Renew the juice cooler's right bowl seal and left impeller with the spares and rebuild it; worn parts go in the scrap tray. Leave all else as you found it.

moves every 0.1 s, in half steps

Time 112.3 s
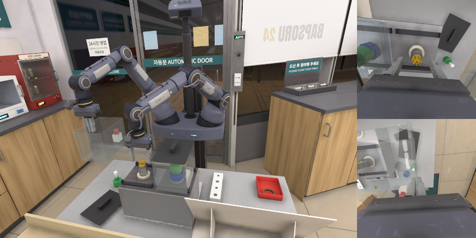C521 R390590463501600500403501524004e421510534 L450616438499600500403499525072e510535485

L519396503
L530400503
L543404501e538468503
L557414503
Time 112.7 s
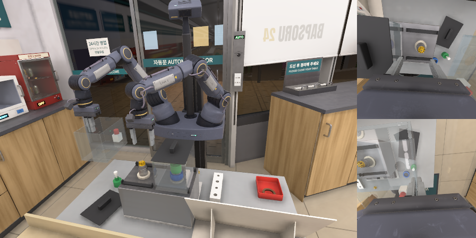C521 R390590463501600500403501524004e420510534 L456596438499600500403499525072e517525488

L575436504
L591452505
L603468503
R504494501 L605482504
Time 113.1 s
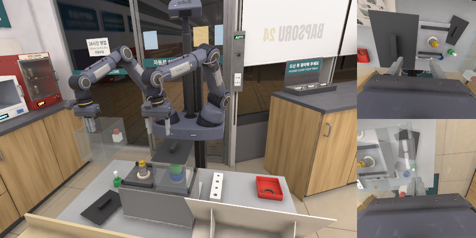C521 R390590463501600500403501524004e420510534 L476586439499600500403499525072e532514492

R507482501 L609494503
R511472500 L608502504
R527474495 L608504504
R546484485 L608504504
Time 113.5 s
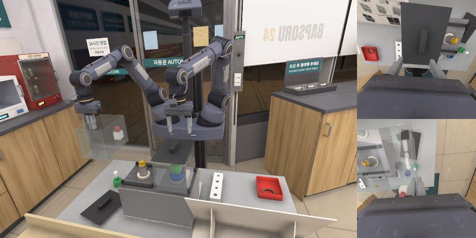C521 R393586461501600500403501524004e422509534 L498586439499600500403499525072e548507497

R573498477500500500500 L608504504
R594508469 L608506504500502500500
R603514468 L608506504
R605516466 L609506503
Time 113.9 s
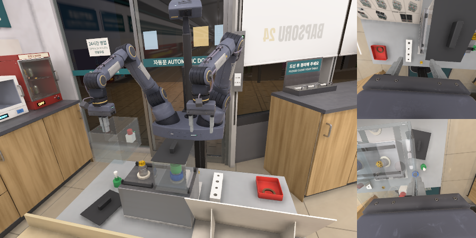C521 R412588455499600501403499525004e427508531 L521587440499600500403499526072e561504503

R603516468 L608504504
R599514469 L605504504
R583510475 L594504505
R564508480 L581504504
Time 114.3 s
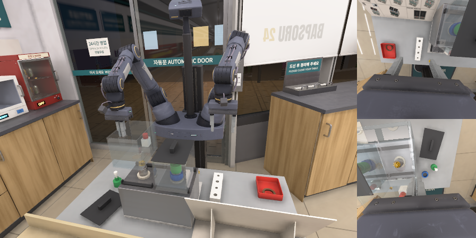C521 R431592448499600501403499525004e433509525 L542588440499600500403499526072e570502510

R535508489 L554502503
R517510496 L533502503
R504506501 L514500502
hold
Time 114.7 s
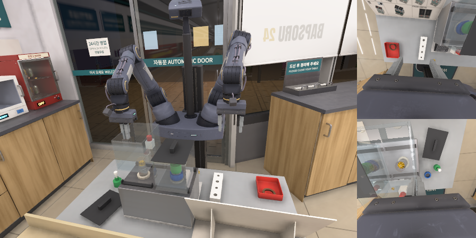C521 R435594447500600500403500525004e435509523 L548589440499600500403499526072e573502512

L500500503
hold
hold
hold
R502498504
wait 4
R500496503
R497496503 L499500504
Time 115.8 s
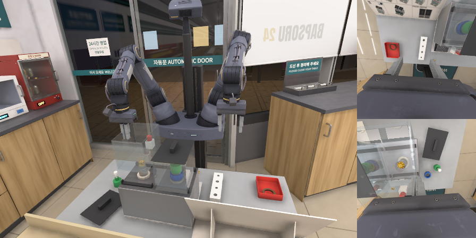C521 R435594447500600500403500524004e435509523 L548589440499600500403499526072e573502511

L497500503
R500498503
hold
hold
R503510503
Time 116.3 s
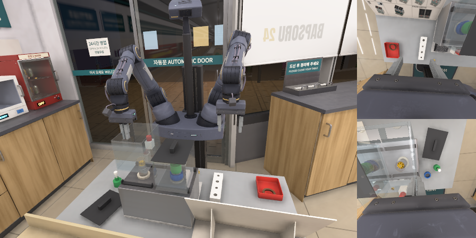C521 R434594447500600500403500524004e435509523 L547589440499600500403499526072e573502511

R504522504
R504536504
R503542503
R500544503
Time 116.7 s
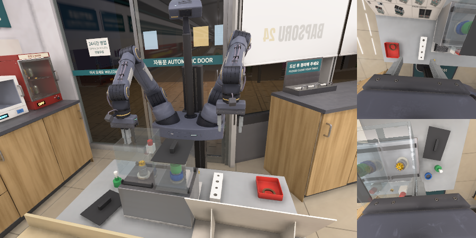C521 R435601447500600500403500525004e435511521 L547589440499600500403499526072e573502511

R500540503
R500532503
R501526501
R501520501
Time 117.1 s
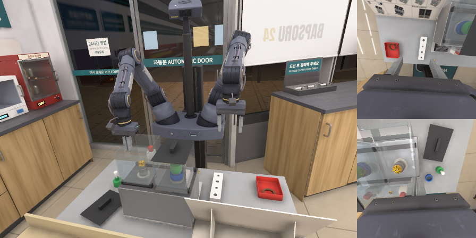C521 R435609447500600500403500524004e434513518 L547589440499600500403499526072e573502511

R502514504
R502506504
hold
hold
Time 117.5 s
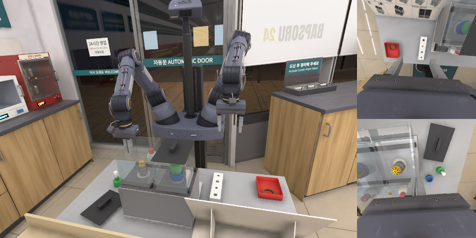C521 R435612447500600501403500524004e434514517 L547589440499600500403499526072e573502511

hold
R501502501
R500510503499500499522
R500508503
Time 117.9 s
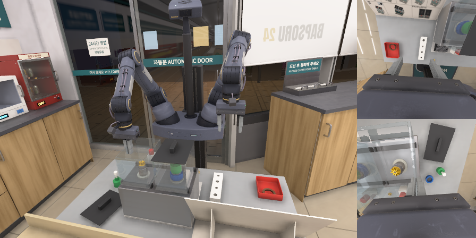C521 R435613447500600500403500524004e434514516 L548589440499600500403499526072e573502511

R502502504
hold
hold
hold
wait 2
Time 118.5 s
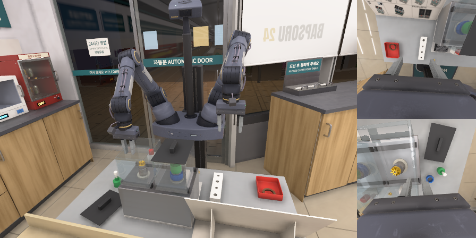C521 R435613447500600500403500524026e434514516 L547589440499600500403499526072e573502511

R500484503
R500466503
R500442503
R499428504500498500540
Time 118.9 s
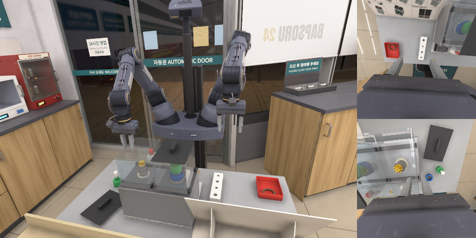C521 R435605447500600500403500524026e434512519 L547589440499600500403499526072e573502511

R499438510500492500540
R496456516499482501540
R494474524499472501539
R491486530500466500500
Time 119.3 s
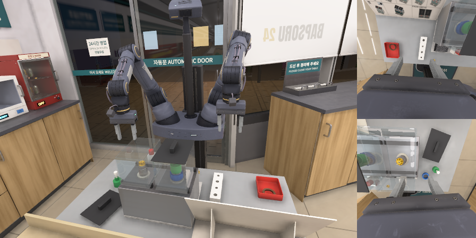C521 R434596451500600499400500509069e433509525 L548589440499600500403499526072e573502511

R490492532500464500500
R490492532500464500500
R493494531500464500500
R491494530501464501500
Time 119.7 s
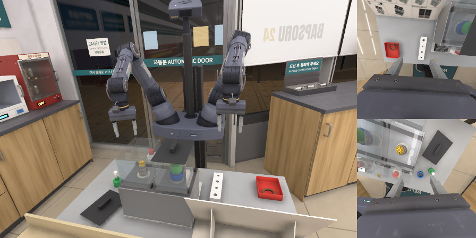C521 R432595457500600499402500482072e430507531 L547589440499600500403499526072e573502511

R491496530501464501500
R491500530500464500500
R491506533500464500500
R491510530500464500500
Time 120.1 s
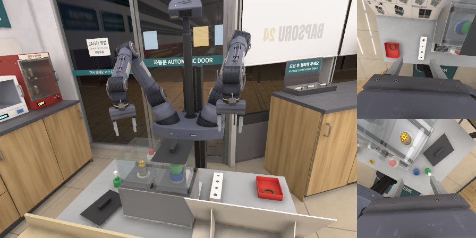C521 R430595463500600500410500456072e428505536 L547589440499600500403499526072e573502511

R491516530500464500500
R491526530500464500500
R491538530500464500500
R491550530500464500500
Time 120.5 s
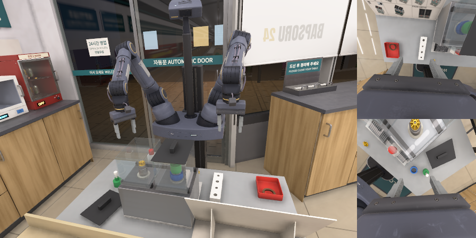C521 R428602469500600500425500434072e425505539 L547589440499600500403499526072e573502511

R491560530500464500500
R493566531500464500500
R491574530500464500500
R491582530500464500500
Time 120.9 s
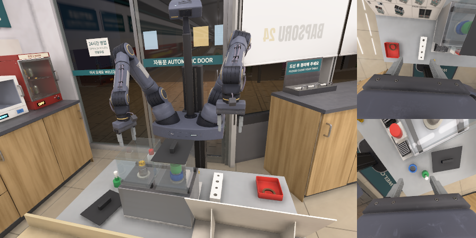C521 R426616475500600500446500416072e422507537 L547589440499600500403499526072e573502511

R491592530499466501500
R493600529499466501500
R493602526500468500500
R493602526500470500500
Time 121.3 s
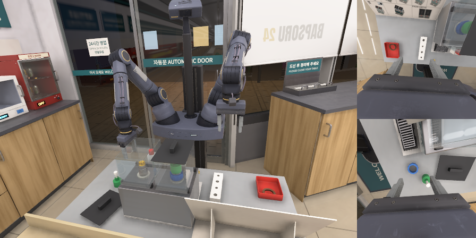C521 R424638480500600500468500405072e418514528 L547589440499600500403499526072e573502511

R493602526500470500500
R493600526499470501500
R492592523499474501500
R497576519500478500500
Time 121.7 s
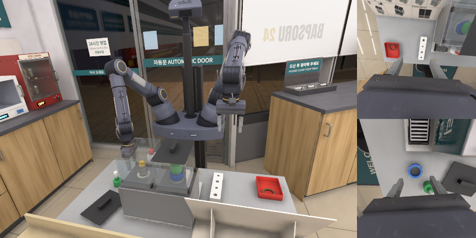C521 R423658485500600500488500401072e415525516 L547589440499600500403499526072e573502511

R498552511500486500500
R499530507499494501500
R499514504
R500504503500500500500
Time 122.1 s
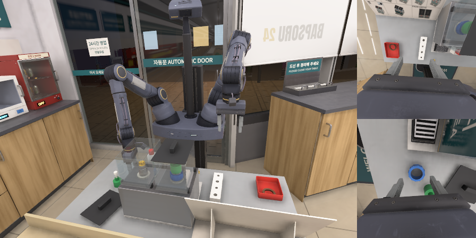C521 R422664486500600500493500400072e415530510 L547589440499600500403499526072e573502511

hold
hold
hold
R500516503
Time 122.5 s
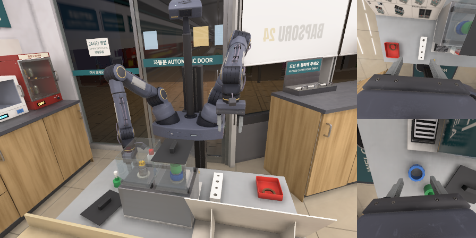C521 R422664486500600500493500400072e415531511 L547589440499600500403499526072e573502511

R501536501
R501552501
R501556501
R501546501
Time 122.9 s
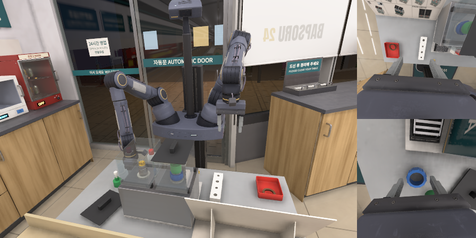C521 R422675486500600500493500400072e416538504 L547589440499600500403499526072e573502511

R501530501
R500514503
hold
hold
R500500503500500500470
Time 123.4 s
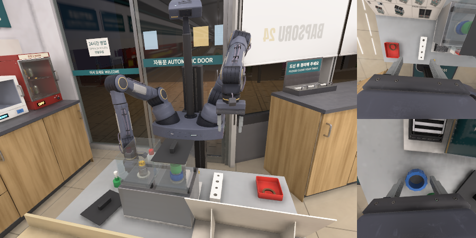C521 R422677486500600500493500400072e417542501 L547589440499600500403499526072e573502511

hold
hold
hold
hold
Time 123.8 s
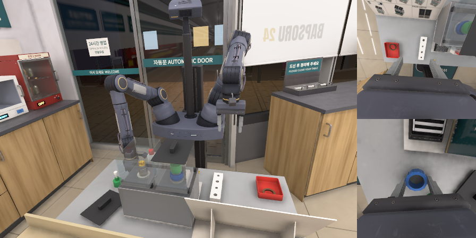C521 R422677486500600500493500400056e417542501 L547589440499600500403499526072e573502511

hold
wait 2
R501484501
R501462501500498500500
R506432497500494500500
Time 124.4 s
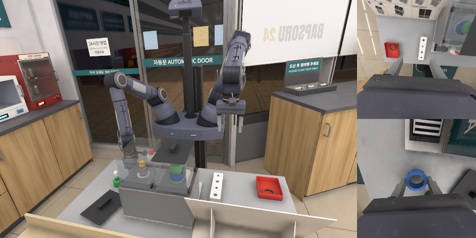C521 R422672485500600500494500400056e416538504 L547589440499600500403499526072e573502511

R507406493500488500500
R509394490500484500500
R509390487500482500500
R511392488500482500500
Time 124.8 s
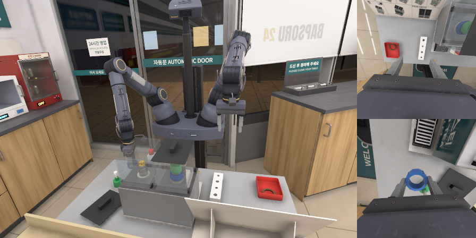C521 R424649482500600500505500400056e413524519 L547589440499600500403499526072e573502511

R511390485500482500500
R511390485500482500500
R511390485500482500500
R511390485500482500500
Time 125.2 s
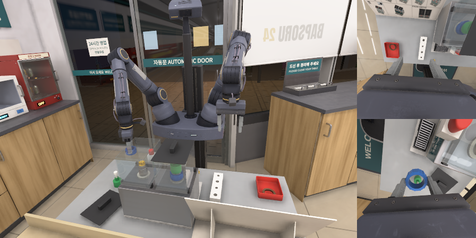C521 R426626479499600499519500402056e415513534 L547589440499600500403499526072e573502511

R512392484501480499500
R512392481501478499500
R512394481500476500500
R513396480500474500500
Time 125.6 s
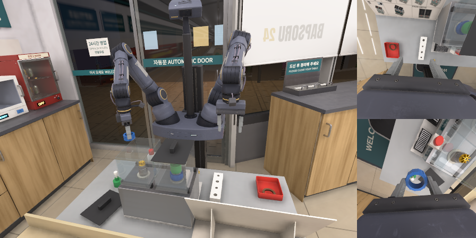C521 R429602475500600500535500406056e418507544 L547589440499600500403499526072e573502511

R513406480500474500500
R513430480500476500500
R513456480500476500500
R515478475500470500500
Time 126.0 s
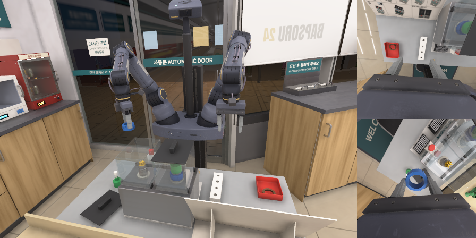C521 R431589470500600500552500415056e420506546 L547589440499600500403499526072e573502511

R517496470500466500500
R520502467500462500500
R520502467500462500500
R520500469499462501500
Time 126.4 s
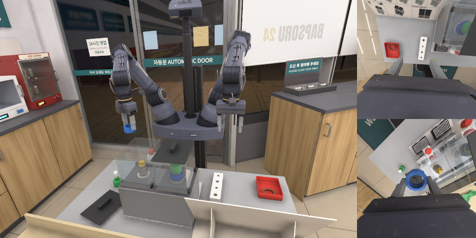C521 R436589463500600500574500432056e419508539 L547589440499600500403499526072e573502511

R520500469497462500500
R520500469499462499500
R520500467500460500500
R520500467500462500500
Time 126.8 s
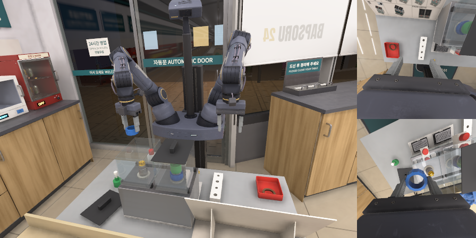C521 R440589455500600500590500456056e418512532 L547589440499600500403499526072e573502511

R520500469500462500500
R519500471500462500500
R520500469499462501500
R520500469497464500500
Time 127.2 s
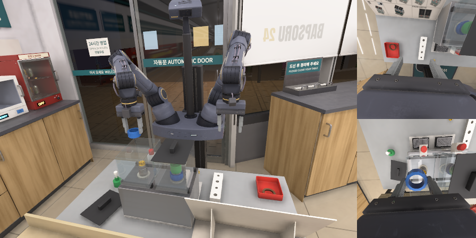C521 R444589448500600500599500483056e419516524 L547589440499600500403499526072e573502511

R517504472499466499500
R516514474500468500500
R516530477500470500500
R516558474500468500500
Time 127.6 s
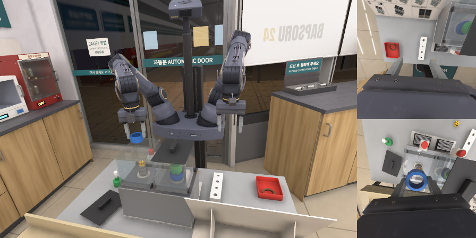C521 R448593442500600500600500507056e420520517 L548589440499600500403499526072e573502511

R516582474500468500500
R512590478500474500500
R509582487497482500500
R505560494497490500500
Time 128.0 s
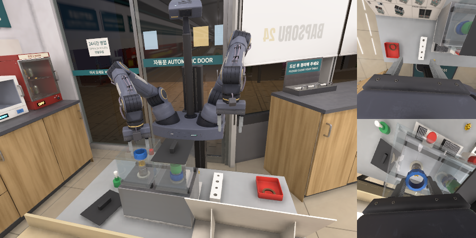C521 R450611438500600500597500524056e420529508 L547589440499600500403499526072e573502511

R503534500
R500516503
R500504503500500500500
R500500503
hold
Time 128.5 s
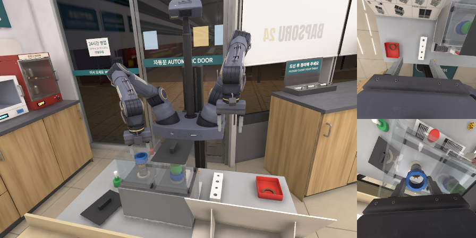C521 R450614437500600500597500525056e420530507 L548589440499600500403499526072e573502511

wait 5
R498506509
R496514510
R496526507
R499536504
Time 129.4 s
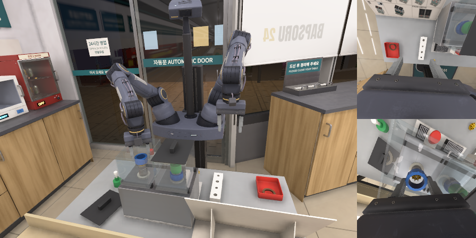C521 R450617438500600500597500525056e419531507 L547589440499600500403499526072e573502511

R499536504
R500528503
R502520504
R503516503
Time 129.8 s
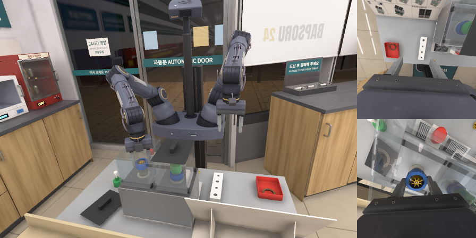C521 R450623439500600500597500525056e419533505 L547589440499600500403499526072e573502511

R500510503
hold
hold
hold
hold
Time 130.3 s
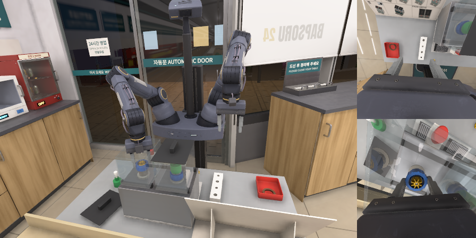C521 R450625439500600500597500525056e419534505 L548589440499600500403499526072e573502511

R500512503
R500524503
R500528503
R500520503500508500500
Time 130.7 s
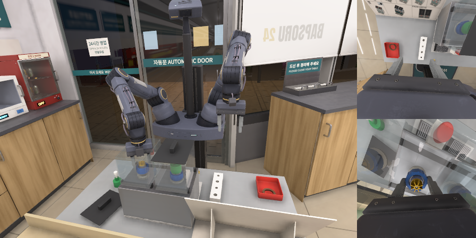C521 R450629439500600500597500524056e419536504 L547589440499600500403499526072e573502511

R500512503500544500500
R500504503500586500500
R500502503500606500500
R500502503500612500500
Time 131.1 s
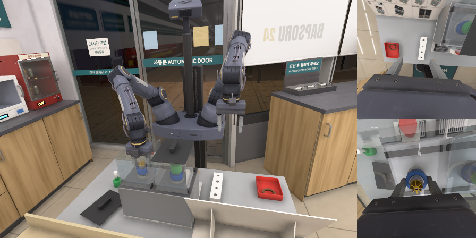C521 R450630439500600500593500464056e422534503 L548589440499600500403499526072e573502511

R500502503500610500500
R500502503500612500500
R500502503500612500500
R500502503500612500500
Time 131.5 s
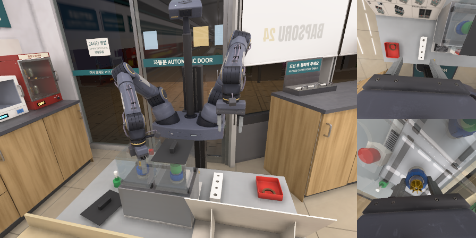C521 R449630439500600500538500407056e427530503 L548589440499600500403499526072e573502511

R500502503500610500500
R500502503500610500500
R500502503500612500500
R500502503499610499500
